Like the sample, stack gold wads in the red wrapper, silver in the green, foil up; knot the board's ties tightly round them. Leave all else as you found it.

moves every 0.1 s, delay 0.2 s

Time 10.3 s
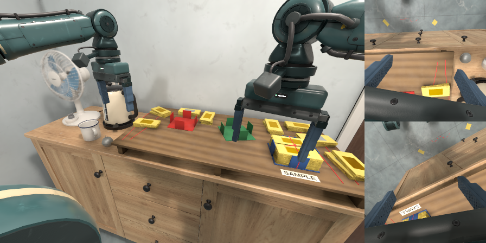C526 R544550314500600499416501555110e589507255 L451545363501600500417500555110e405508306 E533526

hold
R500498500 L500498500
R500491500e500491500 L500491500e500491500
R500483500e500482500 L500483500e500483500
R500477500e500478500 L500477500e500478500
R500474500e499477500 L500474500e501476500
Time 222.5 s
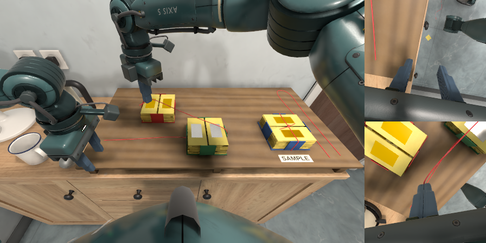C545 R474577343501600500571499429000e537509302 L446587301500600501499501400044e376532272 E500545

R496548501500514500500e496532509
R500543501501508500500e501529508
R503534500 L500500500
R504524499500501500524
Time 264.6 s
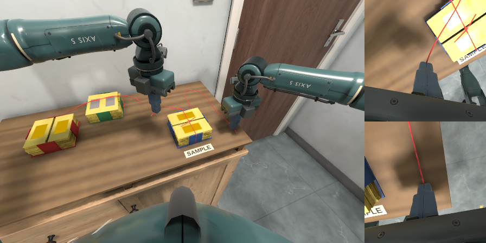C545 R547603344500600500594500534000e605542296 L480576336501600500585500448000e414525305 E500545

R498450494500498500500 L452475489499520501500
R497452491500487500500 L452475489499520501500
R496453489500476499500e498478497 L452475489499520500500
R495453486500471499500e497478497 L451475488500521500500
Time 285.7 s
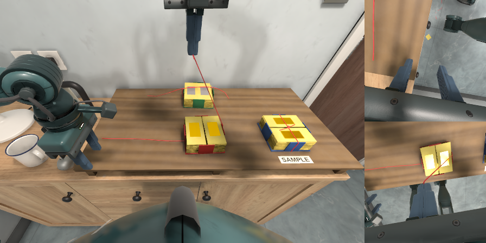C545 R504537337501600500600499503000e568492294 L444587302500600500500500400044e376532271 E500545

R460535503500524500500
R463538504501523501500
R468541504501523501500
R472543503500524500500
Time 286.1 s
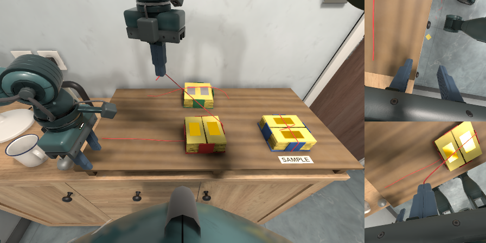C545 R486551338500600500594500467000e551497298 L444587302500600500500500400044e376532271 E500545

R474546502500524500500
R478548502500523500500
R483550502500523501500
R487551502500521501500e488528508
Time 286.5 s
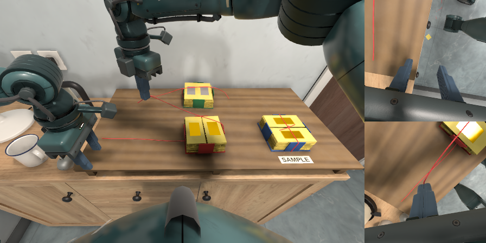C545 R474571339500600500577500436000e539505301 L444587302500600500500500400044e376532271 E500545

R492551501500518500500e492533510
R496549500500513500500e497534510
R499544500501508500500e500530508
R502534500501504500500e501520505
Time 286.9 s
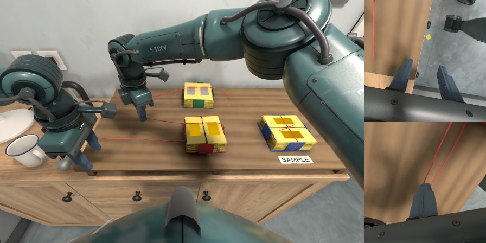C545 R469591340500600500557500418000e532518304 L444587302500600500500500400044e376532271 E500545

R504523500500501500524
R503512500
hold
hold
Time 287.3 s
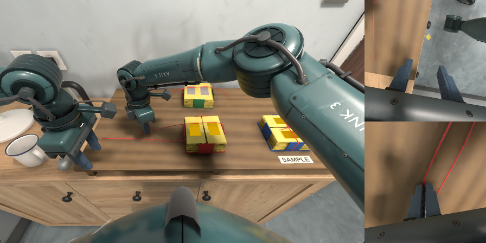C545 R470607340500600500550500413009e533527306 L444586302500600500500500400044e376531271 E500545

hold
hold
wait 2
R502487500
R504474500500498500526
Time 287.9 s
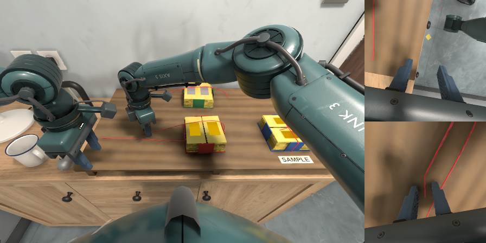C545 R470607340500600500550500414024e533528307 L444587302500600500500500400044e376531271 E500545

R510470499500490500500
R516474498500480501500
R523478498500471500500
R527482497500466500500
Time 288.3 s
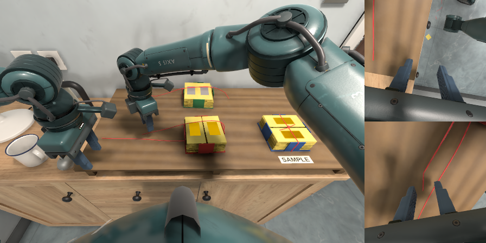C545 R473597339500600500559500419037e536522307 L444587302500600500500500400044e376532271 E500545

R529484497500464500500
R530486497500464500500 L500500502
R530487497500464500500 L502503511
R531489497501464499500 L504506523
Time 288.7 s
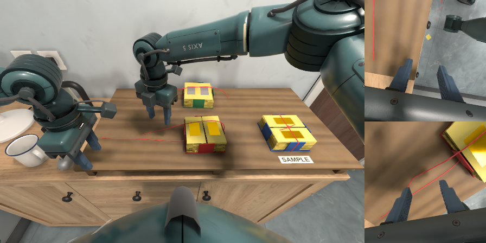C545 R483590338499600500588501452050e550516308 L444587302500600500500500400044e376531271 E500545

R529492498501464499500 L506508535
R526494498500464500500 L508510544501500500500
R524496498500464500500 L508511547e519500526
R524497498500464499500 L508510546e520500525
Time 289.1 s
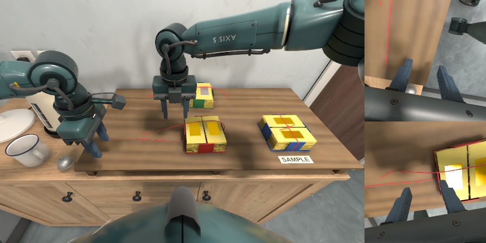C545 R497585337500600501599500512050e564514307 L446589314500600499500499400044e379532277 E500545

R524498498500464499500 L507508538e520501522
R524499499500464500500e523502495 L505507528
R524500499500464500500 L502504516
R524500499500464499500
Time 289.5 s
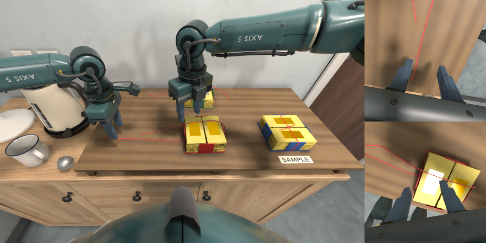C545 R507583336500600501583500556050e575516306 L450593330500600500500500400044e388532288 E500545

R525501498500464499500
R525500498500464500500
R523500499500466500500
R521500499500470500500
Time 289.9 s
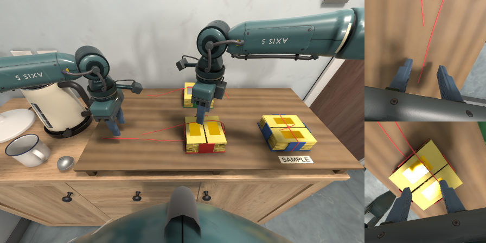C545 R517583336500600500541500591050e585518304 L450594334500600500500500400044e390533290 E500545

R512500499500481500500
R504500500
hold
hold
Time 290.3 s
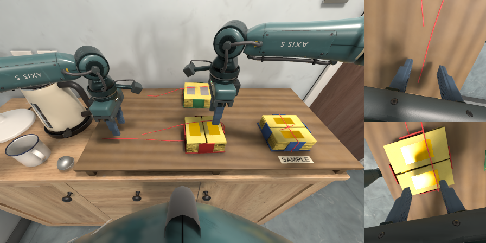C545 R526583335499600500500500600050e593520301 L450594334500600500500500400044e389533290 E500545

R499508506500499499470 L505510500500500501478
R498516513500497499500 L508521500
R498519514500496500500 L509526500
R499518510501497500500 L508524499
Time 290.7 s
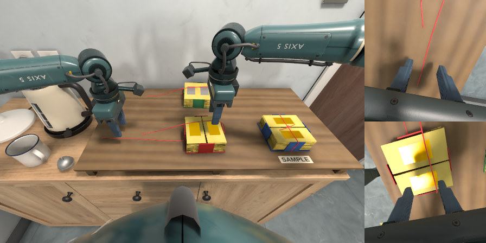C545 R525586337500600500499500600040e592521302 L451597334499600500500500400038e390533291 E500545

R499516505 L505520499
R500515502e497503502 L501517500
R500509501 L500510500
R500503500500500500480 L500506500500500500478
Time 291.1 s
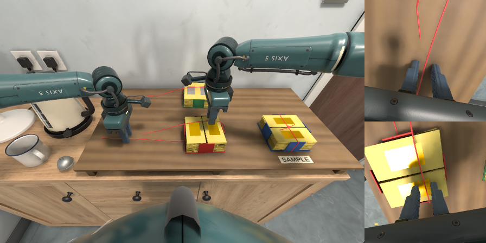C545 R525593341500600500495500600020e589525304 L454606334499600500500500400022e393538293 E500545

hold
hold
hold
hold
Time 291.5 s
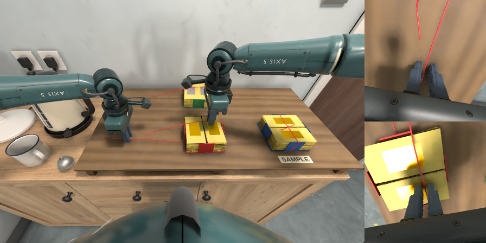C545 R525595341500600500495500600005e589525304 L454607334500600500500500400009e393538294 E500545

hold
R500500501500500501500 L499504500
R503496499500502509500 L503493497
R506492496499504517500 L508479494
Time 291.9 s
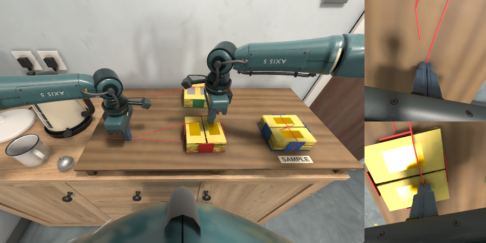C545 R525595341500600500495500600000e589525304 L454607334500600500500500400000e393538294 E500545

R510489493499504521500 L516462491
R511489493500502522500 L521454488500498500500
R512490494500501522500 L527455486500488500500e513475507
R512492495500500520500 L533459485500478500500e519474510
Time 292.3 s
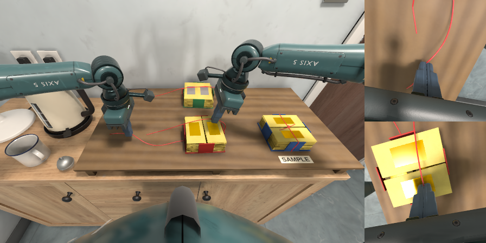C545 R527592339479598500499500600000e601529298 L458598331500600500500500400000e394535294 E500545

R508496497500500512500 L536464486500473500500
R502499499500500504500 L536470489500472500500
L530478495499469501500
L526483501498466502500
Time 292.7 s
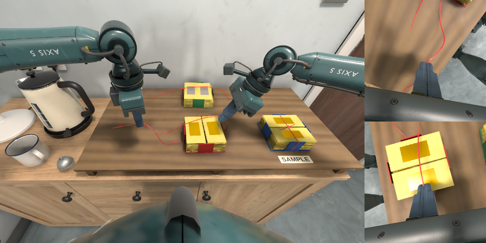C545 R532589337453589501500499600000e614535288 L473579324499600500532501405000e401524298 E500545

L523487505497465502500
L522488507497464502500e527486507
L521491510498464503500
L520494513498464503500
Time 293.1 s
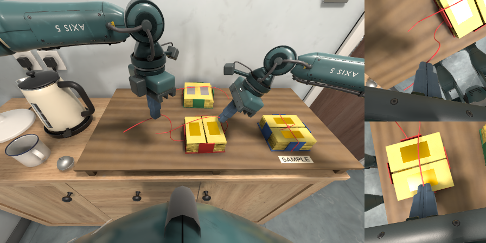C545 R532589337453589501500499600000e614535287 L485571325497600496574499433000e413518303 E500545

L518497518497464501500
L516500522497464500500
L515503526497464499500
L513506528497464499500
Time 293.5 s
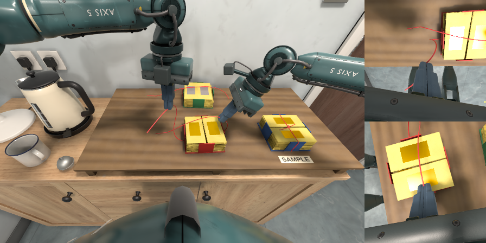C545 R532588337454589501500499600000e614535288 L493569332498599489598500482000e425514305 E500545

L512508528498464500500
L513510526498464500500
L515514525497464498500
L516518523497466497500
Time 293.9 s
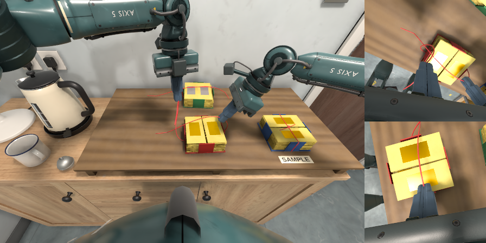C545 R532588337454589501500499600000e614535287 L498571342505599486596500529000e433517308 E500545

L517521520497469497500
L515520516497473497500
L509513509498484498500
L503504502500495499500
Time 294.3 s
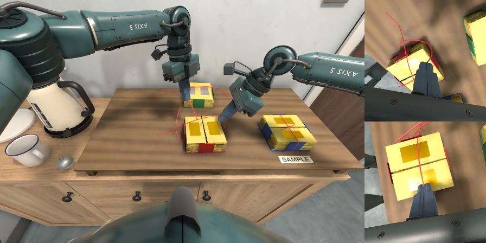C545 R532588337454589501500499600000e614535288 L506580353517597485565500576000e441523310 E500545

L500500500
hold
hold
hold
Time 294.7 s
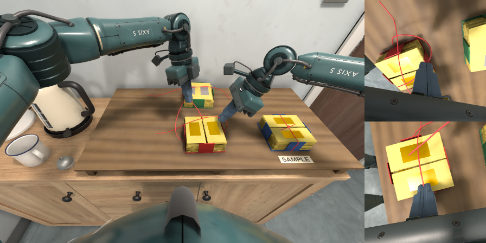C545 R532588337454589501500499600000e614535288 L508582354520597486557500582000e442525311 E500545

L498503501498487498500
L497506502495474496500
L496509503494469495500
L497512503495471496500e484501499
L498520500497483497500
